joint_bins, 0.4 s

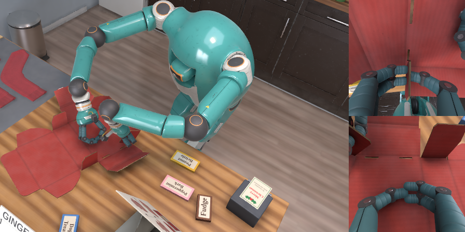R joints 92 42 -67 75 100 -53 41, 597 24 7, 7 61 -79, 100 2 10, 0, tips 0 -7 127, 12 2 130, -12 2 125. L joints 100 44 -68 79 -80 100 -32, 498 104 45, -34 -1 -94, 0 -100 1, 0, tips 0 10 129, 12 -5 131, -12 -6 130. Torso joints 392. Base. Camera 1001 817 1128, -50 -48 -72, -77 63 12

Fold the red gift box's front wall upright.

128 128 128 129 128 128 129 0 128 128 128 128 128 128 128 128 128 128 129 128 129 129 128 129 13 128 139 132 128 119 132 128 118 131 128 128 128 128
